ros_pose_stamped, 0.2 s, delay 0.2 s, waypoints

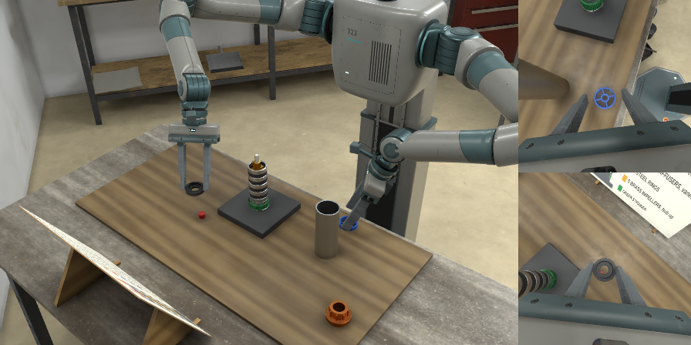R 697 -173 1034, 33 21 -92, 55 -84 1, 51. L 459 169 947, 17 -36 -92, -91 -42 0, 77. Base. Camera 1461 748 1913, -60 -54 -58, -65 76 -4
right_pose: {position: {x: 0.6972, y: -0.1728, z: 1.0336}, orientation: {x: -0.938, y: -0.281, z: -0.194, w: 0.055}}
right_gripper: {position: 0.0507}
left_pose: {position: {x: 0.4594, y: 0.1694, z: 0.9467}, orientation: {x: 0.826, y: -0.526, z: 0.171, w: 0.107}}
left_gripper: {position: 0.0771}
base: {forward: 0.0000, left: 0.0000, turn_left: 0.000}

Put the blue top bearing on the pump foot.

right_pose: {position: {x: 0.6376, y: -0.1184, z: 1.1136}, orientation: {x: -0.903, y: -0.380, z: -0.184, w: 0.078}}
right_gripper: {position: 0.0409}
left_pose: {position: {x: 0.4600, y: 0.1694, z: 0.9465}, orientation: {x: 0.827, y: -0.525, z: 0.171, w: 0.107}}
base: {forward: -0.0003, left: 0.0002, turn_left: 0.000}
